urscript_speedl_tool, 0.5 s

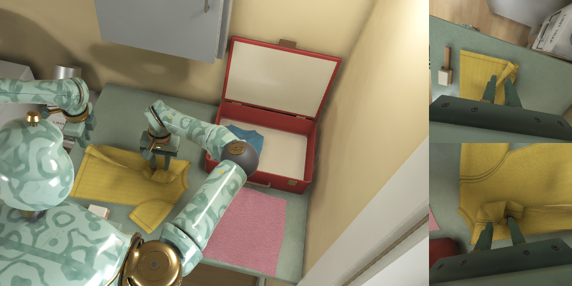R -84 1074 667, -1 99 -14, -99 1 13, 33. L -310 1002 696, 0 100 -1, 13 1 99, 18. Base. Camera 1114, 7 81 58, 100 -8 0

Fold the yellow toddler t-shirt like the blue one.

speedl(in_tool([-0.006, 0.002, 0.025, 0.00, 0.00, 0.00]), a=5) # right
rq_move(179) # right
speedl(in_tool([0.000, 0.000, 0.000, 0.00, 0.00, 0.00]), a=5) # left
rq_move(212) # left
set_base([0.000, 0.000, 0.000])
